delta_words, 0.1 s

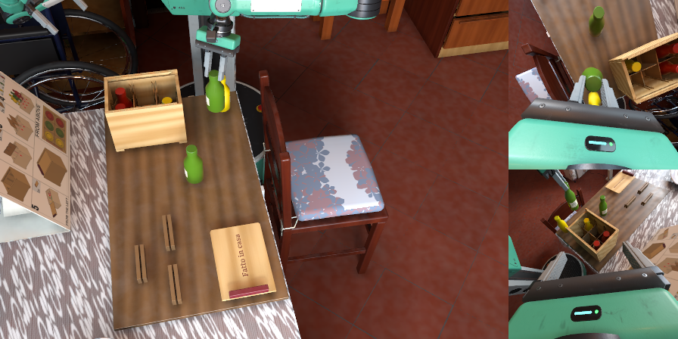R -487 904 1209, 67 64 -36, -48 2 -87, 110. L -90 1010 1110, -12 95 -28, -93 0 38, 30. Base. Camera 1281, 2 79 61, 100 -2 0

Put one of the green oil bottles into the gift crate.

R right 0 tipaway 0 L left 24 up 51 near 2 tipnear 1 cw 2 close 28 B500500500
